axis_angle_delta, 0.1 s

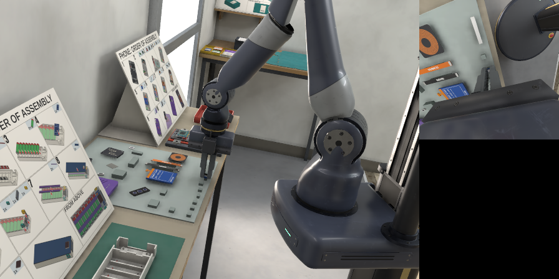R 327 -156 22, 0 0 -100, -94 34 0, 7. Base. Camera 589 927 584, -21 -90 -39, -98 17 14

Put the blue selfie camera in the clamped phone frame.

position: 0.1 -0.2 0.6; gripper: 0.5
base: 0.0 0.0 0.0
